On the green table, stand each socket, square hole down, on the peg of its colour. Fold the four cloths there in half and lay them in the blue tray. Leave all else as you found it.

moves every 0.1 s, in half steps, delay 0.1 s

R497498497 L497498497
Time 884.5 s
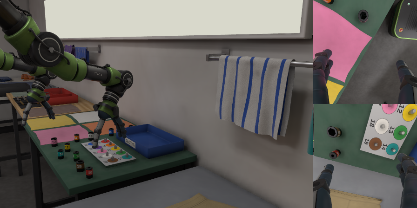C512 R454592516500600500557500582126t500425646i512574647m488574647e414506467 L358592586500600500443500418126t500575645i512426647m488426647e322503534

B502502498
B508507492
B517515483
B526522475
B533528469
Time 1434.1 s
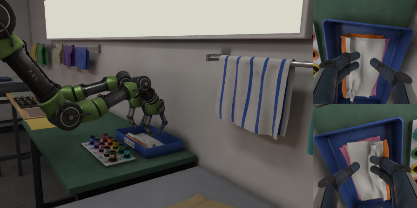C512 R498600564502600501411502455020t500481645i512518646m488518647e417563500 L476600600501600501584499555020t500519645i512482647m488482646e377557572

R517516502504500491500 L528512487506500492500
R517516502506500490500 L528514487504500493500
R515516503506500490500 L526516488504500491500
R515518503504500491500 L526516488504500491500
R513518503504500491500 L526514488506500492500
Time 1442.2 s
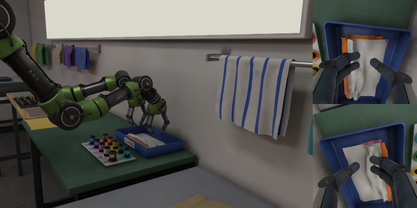C512 R500599563502600501411503455020t500481645i512518646m488518647e418563500 L475599601502600501584498555020t500519645i512482647m488482646e375558572

L490494502
hold
hold
hold
B500502500
B500507500
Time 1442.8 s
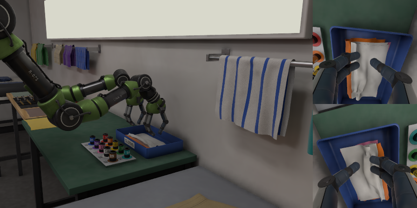C512 R499598562501600500411501455020t500481645i512518646m488518647e418563500 L472598601500600500584500555020t500519645i512482647m488482646e374559572

B500514500
R495496503500500500500 B500522500
B500530500
B500538500
B500544500
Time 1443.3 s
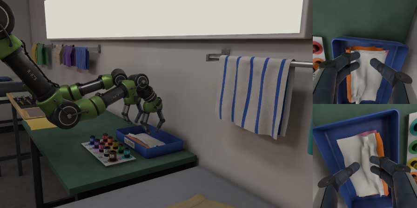C512 R494598569500600500411501455020t500481645i512518646m488518647e413563507 L468598609500600500584500555020t500519645i512482647m488482646e369559580

B500549500
B500554500
B499559500
B499564500
R496498501 B500567500
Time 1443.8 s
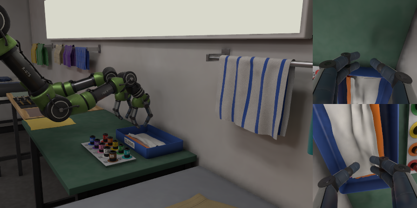C512 R479598592500600500411501455020t500481645i512518646m488518647e398563530 L453598632500600500584500555020t500519645i512482647m488482646e354559603

B500569500
B500571500
B500572500
B500572500
B499571500
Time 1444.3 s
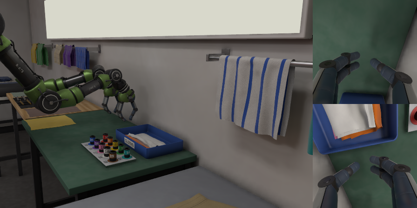C512 R458598624501600500411501455020t500481645i512518646m488518647e377563562 L432598664500600500584500555020t500519645i512482647m488482646e334559635

B499569500
B500566500
B500563500
B500559500
B500554500
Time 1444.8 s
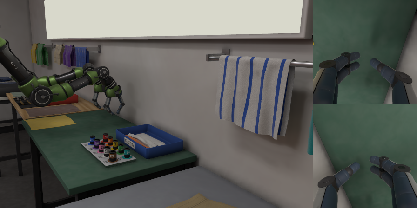C512 R439598652501600500411501455020t500481645i512518646m488518647e357563593 L413598692501600500584500555020t500519645i512482647m488482646e313559666

B500549500
B500543500
B500536500
B500529500
B500521500
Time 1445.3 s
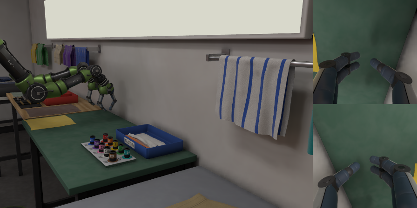C512 R424598675501600500411501455020t500481645i512518646m488518647e343563614 L398598715501600500584500555020t500519645i512482647m488482646e300559687

B500514500
hold
hold
hold
hold
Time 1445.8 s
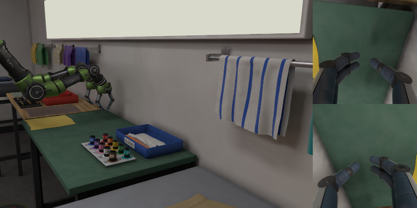C512 R420598682501600500411501455020t500481645i512518646m488518647e339563620 L394598722501600500584500555020t500519645i512482647m488482646e296559693

hold
hold
hold
hold
hold
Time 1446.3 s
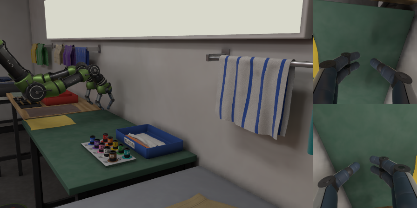C512 R420598682501600500411501455020t500481645i512518646m488518647e339563620 L394598722500600500584500555020t500519645i512482647m488482646e296559692

R491498496t500497500i500503500m500503500 L491498496t500503500i500497500m500496500
R480500494t500489500i500511500m500511500 L478500495t500512500i500488500m500488500
R459500491500498498500t500485500i500515500m500514500 L459500491501500498500t500514500i500485500m500485500
R441500485501496498500t500489500 L441502487i500489500
R425500481501496498500 L424502483501500498500t500505500m500494500
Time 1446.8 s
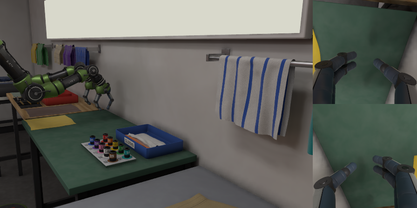C512 R417599681501600500411501455038t500472645i512527647m488527647e337565618 L391598721501600500584499555039t500529645i512473647m488473646e293561692

R414502477501496498500m500503500 L413502480501498498500i500498500
R410504478501496498500 L409502479501498498500
R408504477501496498500 L409504479501498498500
R408504477501496498500 L409504479
R408504477501496498500 L409506479502500500500
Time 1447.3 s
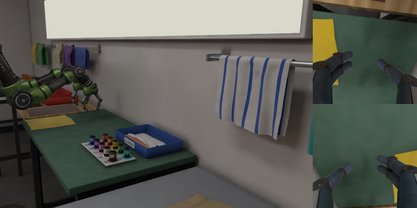C512 R401599677503600502412504452049t500466645i512533646m488533647e323572610 L375599717503600501583497555049t500534645i512467647m488467646e276571688

R408506477501494498500 L408504477502500500500
R410506476 L408506477503500497500
R411508472501496498500 L410508474
R411510472501496498500 L411512472501498498500
R412516468501496498500 L414516467501498498500
